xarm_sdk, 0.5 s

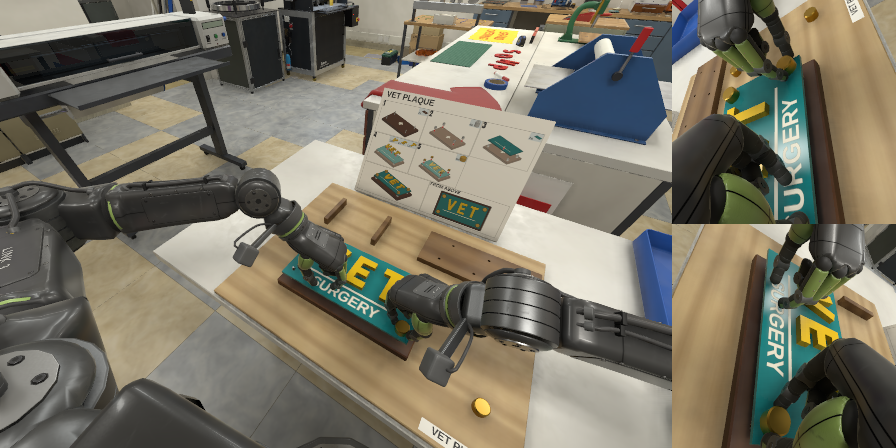R 339 15 72, 1 1 -100, 49 87 1, 10, tips 14 28 124, 16 62 126, 6 44 69, -10 42 62, -21 41 56. L 364 176 70, 1 1 -100, -19 98 1, 14, tips 15 -25 124, 16 -65 124, 7 -43 74, -10 -40 66, -21 -39 59. Base. Camera 94 33 530, 65 29 -70, 40 -92 0
right.set_servo_cartesian([338.9, 14.7, 72.0, 179.5, 0.2, 150.9])
right.set_gripper_position(87)
right.move_thumb(14.3, 28.5, 124.2)
right.move_index(16.3, 62.2, 125.6)
right.move_middle(6.3, 44.5, 68.8)
right.move_ring(-9.9, 41.8, 62.0)
right.move_little(-21.2, 40.7, 55.7)
left.set_servo_cartesian([364.0, 176.0, 70.5, 179.4, 0.6, -169.0])
left.set_gripper_position(124)
left.move_thumb(15.2, -25.0, 123.6)
left.move_index(15.8, -64.8, 123.7)
left.move_middle(6.5, -43.2, 74.4)
left.move_ring(-9.7, -40.2, 65.8)
left.move_little(-21.3, -39.4, 59.3)
base.move(0.0, 0.0, 0.0)

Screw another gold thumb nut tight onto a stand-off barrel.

right.set_servo_cartesian([339.1, 15.1, 72.5, 179.6, 0.2, 150.9])
right.set_gripper_position(107)
right.move_thumb(2.1, 28.6, 124.3)
right.move_index(27.9, 62.6, 125.7)
right.move_middle(6.2, 44.4, 68.4)
right.move_ring(-10.0, 41.7, 61.6)
right.move_little(-21.2, 40.7, 55.2)
left.set_servo_cartesian([362.1, 176.8, 56.8, 179.7, 0.1, -169.2])
left.set_gripper_position(144)
left.move_thumb(15.1, -24.5, 124.4)
left.move_index(14.9, -68.8, 125.2)
left.move_middle(6.4, -43.2, 74.5)
left.move_ring(-9.7, -40.3, 65.6)
left.move_little(-21.0, -39.3, 59.4)
